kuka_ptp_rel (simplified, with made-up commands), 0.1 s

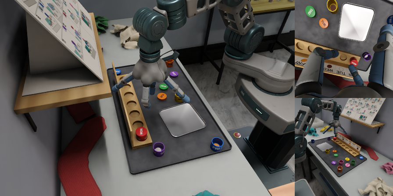R joints 54 -72 31 74 0 75 -42, 589 6 140, 0 0 -100, 49 87 0, 48, tips 0 -33 157, 123 0 139, 0 34 158, -124 0 138. Torso joints 523. Base. Camera 746 526 650, -20 -70 -69, -96 28 -1

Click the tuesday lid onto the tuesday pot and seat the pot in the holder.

PTP_REL {A1 3.60, A2 -2.15, A3 -2.12, A4 3.35, A5 0.13, A6 -1.19, A7 2.05}
GRIP(48.4)
